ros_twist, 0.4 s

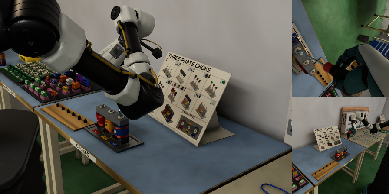R 530 -344 277, 75 10 -66, -47 77 -42, 24, tips 15 32 124, 24 71 125, 6 69 125, -10 43 56, -22 42 51. Base. Camera -736 -311 663, 93 -11 -35, -12 -99 -1

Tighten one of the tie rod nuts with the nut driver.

twist: {linear: {x: 0.003, y: -0.013, z: -0.003}, angular: {x: 0.00, y: 0.00, z: -0.02}}
gripper: {position: 0.009}
thumb: {thumb_x: 0.000, thumb_y: 0.000, thumb_z: 0.000}
index: {index_x: -0.001, index_y: -0.003, index_z: -0.001}
middle: {middle_x: 0.000, middle_y: 0.000, middle_z: 0.000}
ring: {ring_x: 0.000, ring_y: 0.000, ring_z: 0.000}
little: {little_x: 0.000, little_y: 0.000, little_z: 0.000}
cmd_vel: {linear: {x: 0.000, y: 0.000}, angular: {z: 0.000}}
